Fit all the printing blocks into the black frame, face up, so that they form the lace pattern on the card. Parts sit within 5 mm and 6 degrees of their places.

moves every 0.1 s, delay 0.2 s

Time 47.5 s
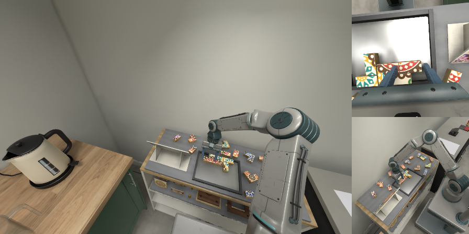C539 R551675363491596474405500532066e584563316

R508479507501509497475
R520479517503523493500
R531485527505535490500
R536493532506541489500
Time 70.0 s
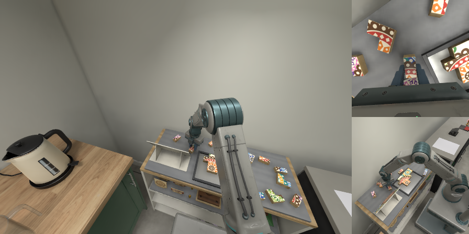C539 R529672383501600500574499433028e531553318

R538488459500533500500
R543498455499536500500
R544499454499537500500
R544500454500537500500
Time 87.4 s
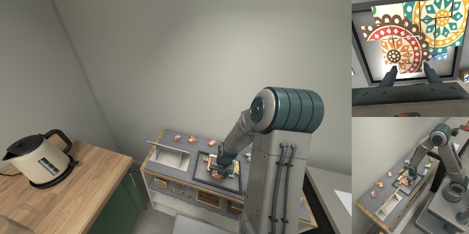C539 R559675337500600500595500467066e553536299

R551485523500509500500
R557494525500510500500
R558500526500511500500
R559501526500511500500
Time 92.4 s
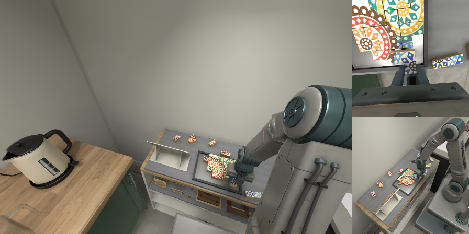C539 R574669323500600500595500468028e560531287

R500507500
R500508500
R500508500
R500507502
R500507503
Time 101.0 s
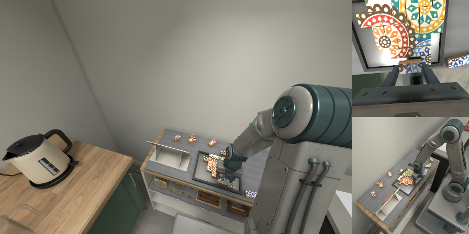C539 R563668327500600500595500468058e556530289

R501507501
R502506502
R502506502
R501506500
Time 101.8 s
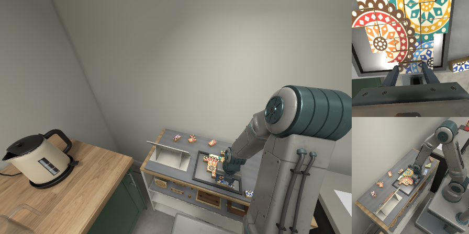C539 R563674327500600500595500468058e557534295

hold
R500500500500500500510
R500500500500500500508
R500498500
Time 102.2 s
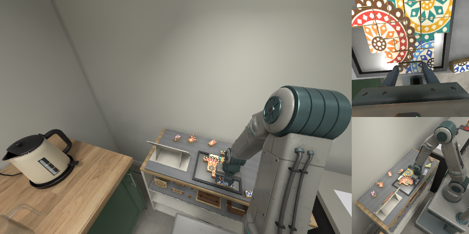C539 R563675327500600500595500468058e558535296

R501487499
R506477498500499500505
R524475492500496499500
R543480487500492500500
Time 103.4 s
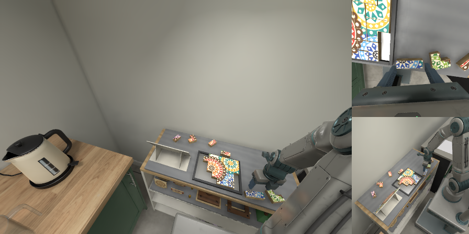C539 R605665314500600500600500494071e577531277

R533511490500494500500
R518513495500497499500
R506509499
R501503500
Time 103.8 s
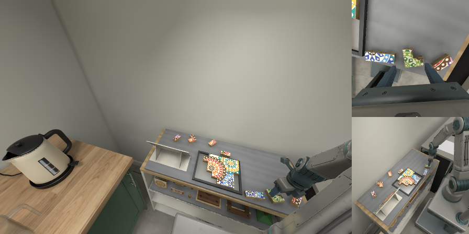C539 R624668307499600500600501507071e589536273

R500500500500500500500
hold
hold
R499509500
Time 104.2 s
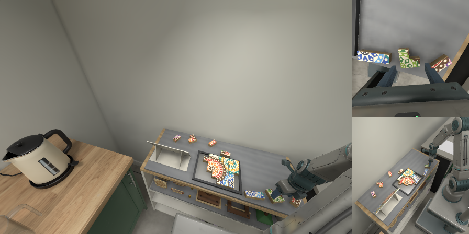C539 R626670307500600500600500508071e591537274

R499518500
R500520500
R500515500
R500508500
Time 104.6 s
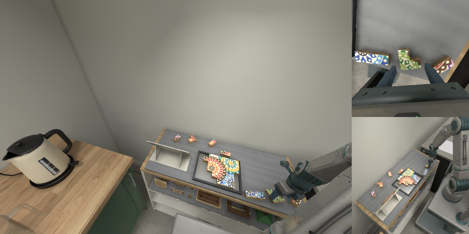C539 R626674307500600500600500508071e593539276

R500503500
hold
hold
R500500500500500500460
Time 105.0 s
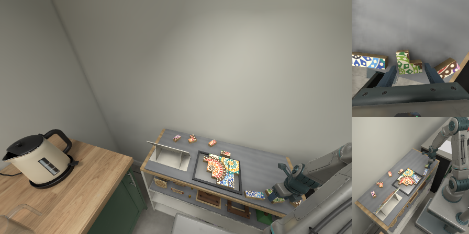C539 R626678307500600500600500508071e596542278

R500500500500500500460
R500500500500500500460
R500500500500500500490
R500493500500500500490
R500482500500500500490
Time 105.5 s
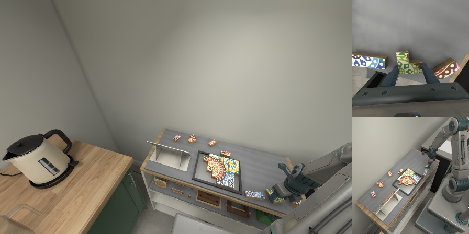C539 R626678307500600500600500508059e596542278

R495468503500503500500
R487457509500508500500
R474460518500516500500
R462475527500525500500
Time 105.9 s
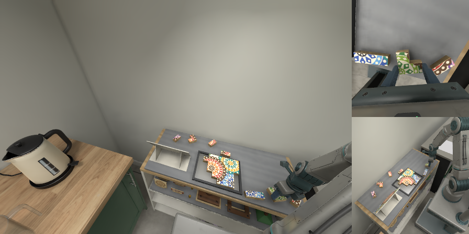C539 R626671307500600500600500506059e591538275

R454489534499531501500
R451497537500533501500
R450499537500533500500
R450500536500533500500
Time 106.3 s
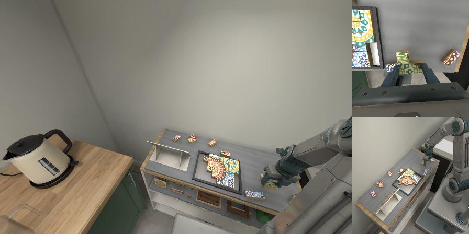C539 R611659318500600500596499473059e576531277

R450500537500533500500e477501520
R450500536501533500500
R450500536501534500500
R450500537500534500500
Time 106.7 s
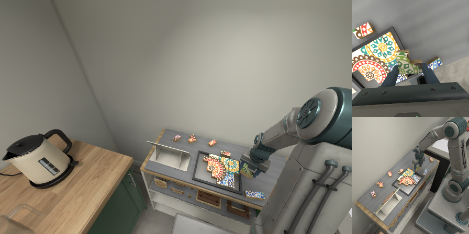C539 R590659334501600499573499431059e565531286

R450500537500533501500
R450500536501533500500
R450500536501533500500
R450500536500533500500
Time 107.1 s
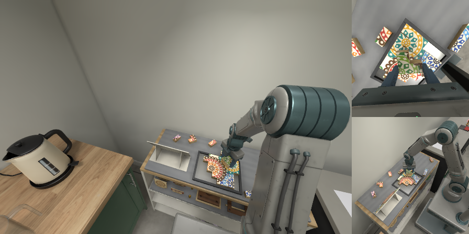C539 R569659350501600499532499405059e553534295

R455506533500531500500
R463515527501526500500
R474521519501518500500
R487521510501509500500
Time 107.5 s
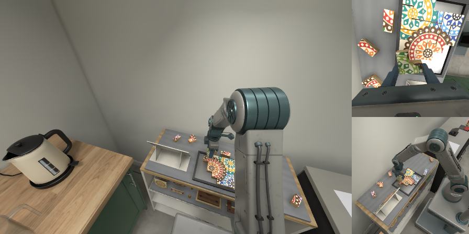C539 R549660365501600499485499401059e539539304

R496515503
R500507500
R501501500500500500500
hold
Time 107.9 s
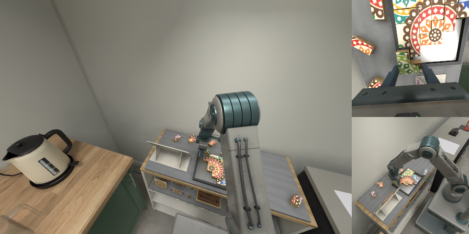C539 R541668371501600500468500405059e534545311

hold
hold
R500504499
R500507499
R500509500
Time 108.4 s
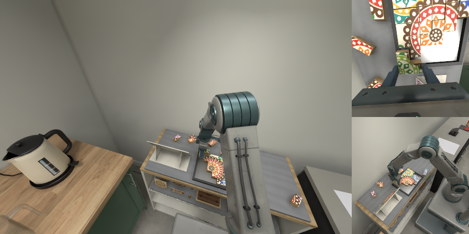C539 R542669371501600500468500405059e534545311

R500507500
R501507498
R502507496
R502506497
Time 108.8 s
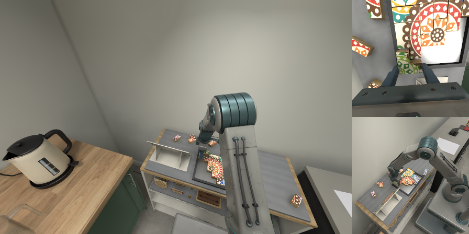C539 R542672371502600500468500405059e534547313

R501506499
R500506500
R499507501
R499506501
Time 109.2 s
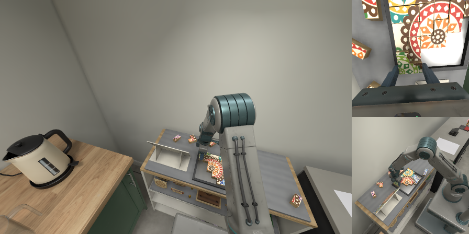C539 R542675370501600500468500405059e534548314

R500504501
R500502500
hold
hold
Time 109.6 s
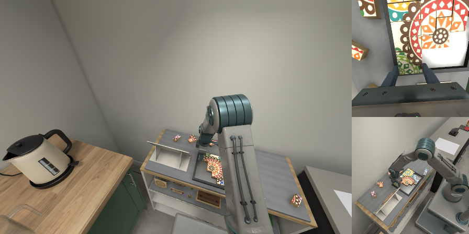C539 R542677370502600500468500405059e534550315

R500501500500500500510
R500501500500500500508
hold
hold
R500493500
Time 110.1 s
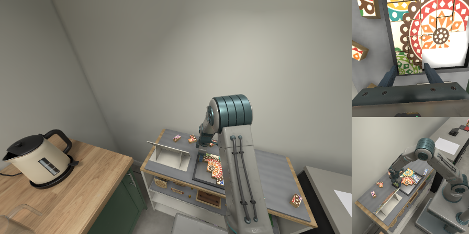C539 R542678370501600500468500405067e534550316

R500481501500498500500
R498474507500487500505
R495474516500469501500
R492482524500456500500
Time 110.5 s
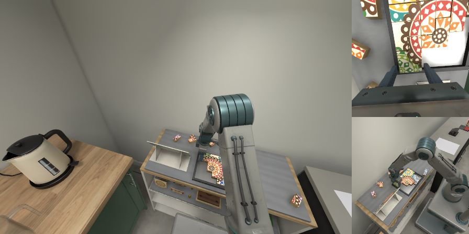C539 R542674370501600500469500405067e534548314

R492492527500450500500
R491498528499449500500
R492500528499449500500
R491500528500449500500
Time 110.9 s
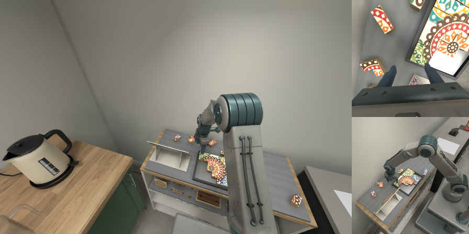C539 R539666379501600500526500403072e538548314

R491500527501449501500
R492501527500449501500e517520516
R492501527500449500500e516522516
R492502526500452500500
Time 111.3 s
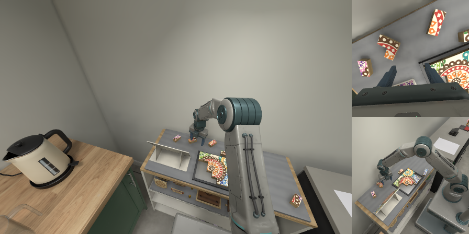C539 R536666391501600500585499447072e544555321

R492503523500456500500
R495507519501465500500
R496510513501476501500
R498509506500487500500
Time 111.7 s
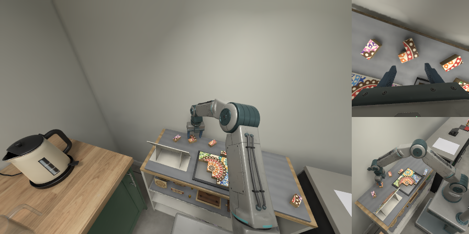C539 R532667402501600499599499515072e549565328

R499504502500495500500
hold
hold
R501500500
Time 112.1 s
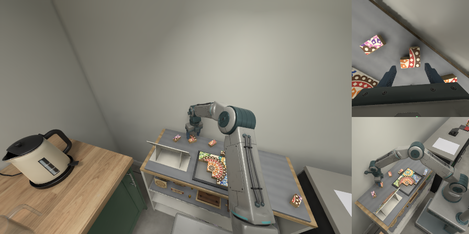C539 R531671405501600500592499538072e550570330

hold
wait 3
R501508500
R501516499
R500519499
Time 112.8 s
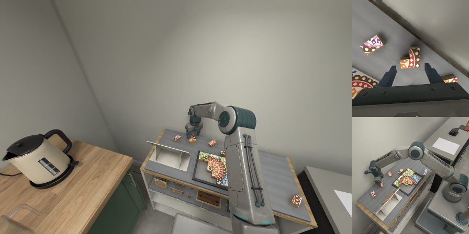C539 R531670405501600500593500538072e550569331

R500515500
R500508500
hold
hold
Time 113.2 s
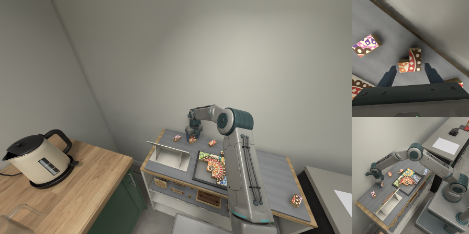C539 R532677405501600500593500538072e550573332

R500500500
hold
R500500500500500500460
R500500500500500500460
R500500500500500500460
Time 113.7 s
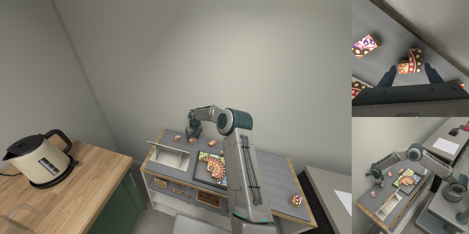C539 R532678405501600500593499538072e550573332

R500500500500500500490
R500494500500500500490
R500483500500500500490
R501469494500505500500
R503458485500514500500
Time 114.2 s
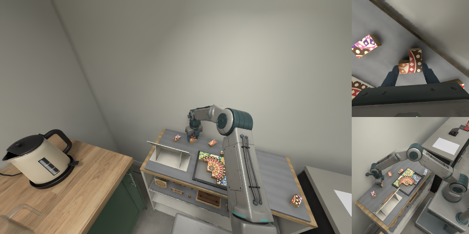C539 R532677405501600500593499538059e550573332

R506461472500526500500
R509477459500539500500
R511491451499547500500
R512497448499549500500
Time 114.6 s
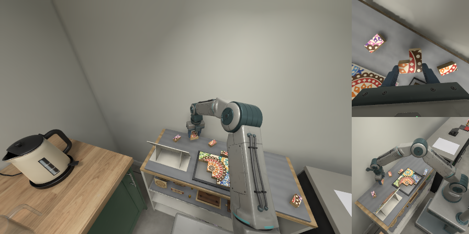C539 R533662399501600500598499518059e550560324

R512499448500550500500
R512500448500550500500
R511500448499550500500
R512500448499549500500
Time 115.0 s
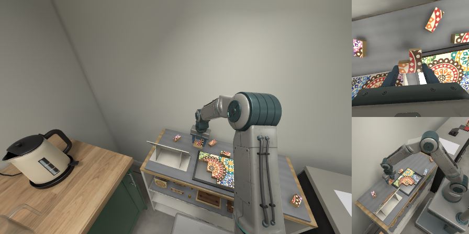C539 R537660378501600501586500450059e546544311

R512500448500549500500
R512500449500549500500
R511505453499546500500
R509512459499540500500
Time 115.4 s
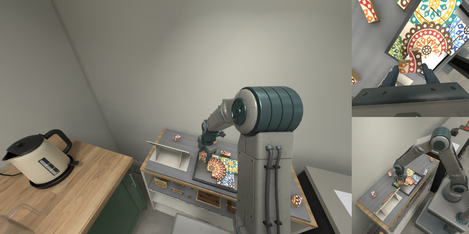C539 R542660356501600500531500405059e541535298

R507517470500529500500
R504518484500516500500
R502514494499506500500
hold
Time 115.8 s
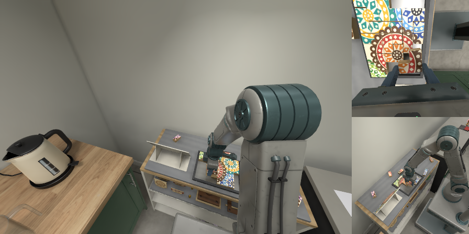C539 R545664338500600500473500404059e539531291

R500501500500500500500
hold
R500500500
hold
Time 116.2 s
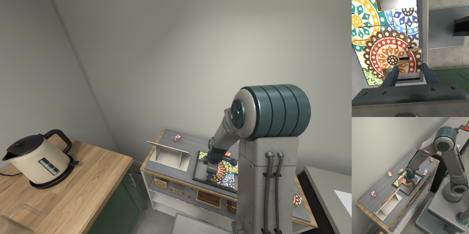C539 R546668337500600500468500405059e539533294

hold
R499499500
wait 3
R500504499
R500507499
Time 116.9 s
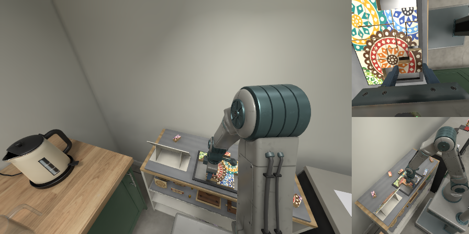C539 R546668337500600500468500405059e539532294

R501508499
R501508500
R501507501
R501507502
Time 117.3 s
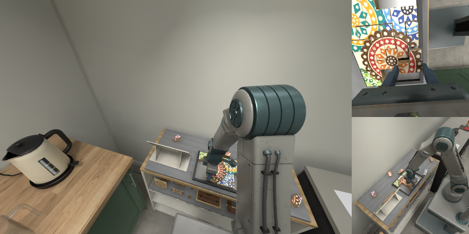C539 R546670336500600499468500405059e539534296

R501506502
R500506501
R500506499
R501506498
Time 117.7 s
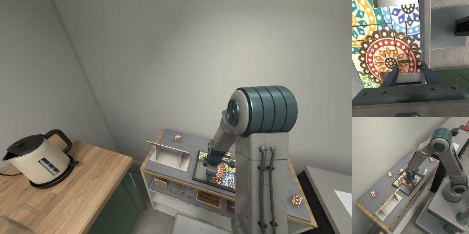C539 R546673337500600499468500405059e539535299

hold
hold
hold
R500500500500500500510
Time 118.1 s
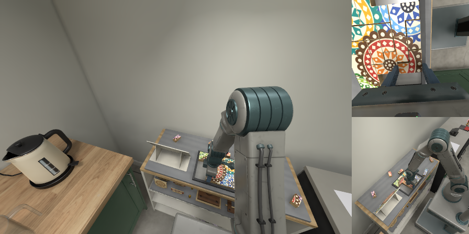C539 R546676337500600500468500405059e539537301

R500500500500500500508
hold
hold
R501494499
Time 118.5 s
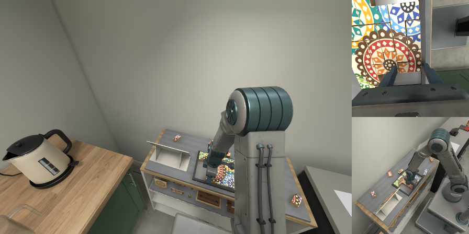C539 R546676337500600500468500405067e539537301

R501483499
R511477495500499500475
R527477488500498500500
R543483482500496500500
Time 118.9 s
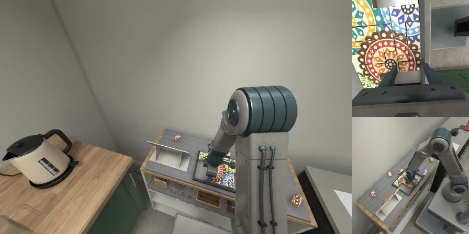C539 R547672336500600500468500405067e539535298

R550492478500495500500
R553499476500495500500e531496488
R554501476500495500500e532498490
R554500476500495500500e529499490
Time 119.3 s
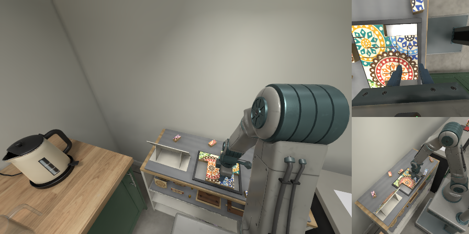C539 R562665330500600500473500404042e547530289

R553500476500495499500e527500491
R550502478500495499500
R545505480499496500500
R534508485499497500500
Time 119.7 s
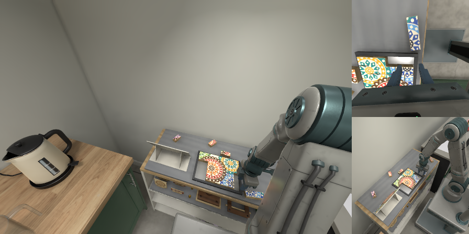C539 R585666319500600500480500402042e561529284

R520512491
R509511497500499499500
R503506499
hold
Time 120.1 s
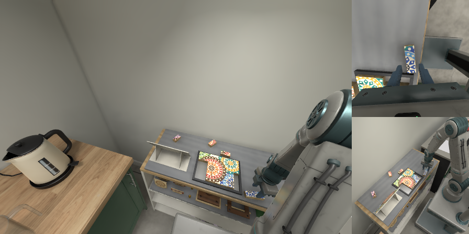C539 R599669312500600500485500401042e570532284

hold
hold
R500508500
R500515500
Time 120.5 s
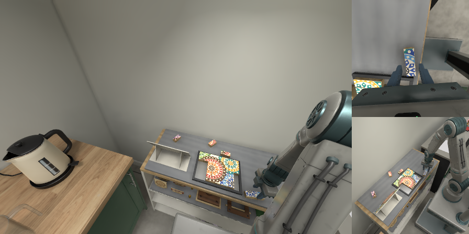C539 R600670312500600500485500401042e571533285

R500518500
R500514500
R500508500
hold
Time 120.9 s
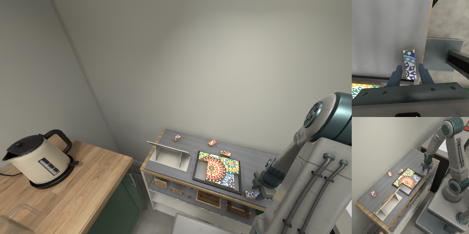C539 R600676312500600499485499401042e574535289

hold
hold
R500500500500500500460
hold
